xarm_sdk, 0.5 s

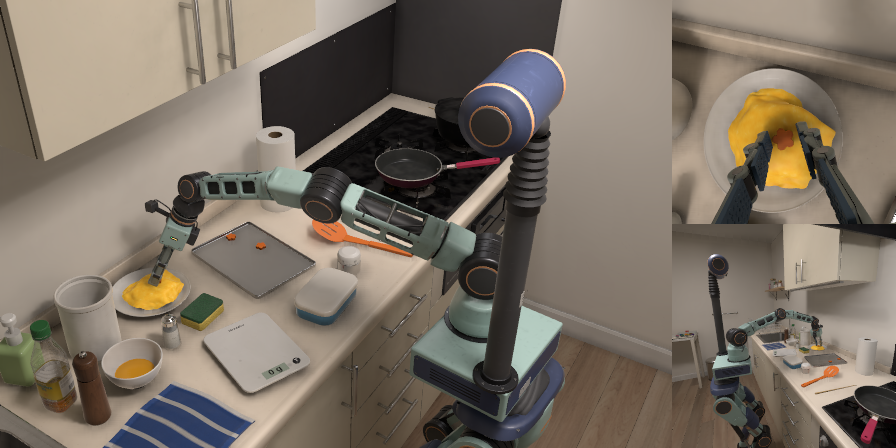R 790 257 61, 35 27 -90, 59 -81 -1, 35. Base. Camera -483 1178 1194, 51 -66 -55, -79 -61 0
arm.set_servo_cartesian([790.2, 257.3, 61.0, -179.4, -26.3, 35.6])
arm.set_gripper_position(214)
base.move(0.0, 0.0, 0.0)

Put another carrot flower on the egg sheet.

arm.set_servo_cartesian([765.0, 193.5, 115.8, -179.5, -26.4, 32.5])
arm.set_gripper_position(232)
base.move(0.0, 0.2, 0.0)
